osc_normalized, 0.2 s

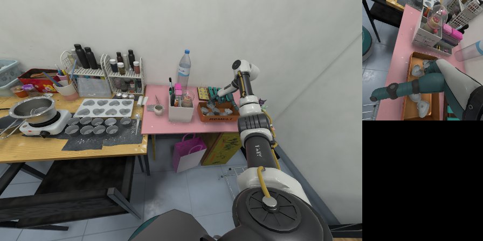R 432 -654 109, -26 -11 -96, 77 58 -28, 96, tips 95 -23 82, 20 42 63, 3 134 117, -13 102 122, -21 37 55. Base. Head -38 36. Camera 167 -60 543, 49 -49 -72, -60 -79 13

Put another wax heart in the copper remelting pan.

[0.001, 0.003, -0.100, 0.000, 0.000, 0.000, -0.99, 0.000, 0.000, 0.000, 0.000, 0.000, 0.000, 0.015, -0.013, 0.006, 0.000, 0.000, 0.000, 0.000, 0.000, 0.000, 0.000, 0.000, 0.000, 0.000, 0.000]
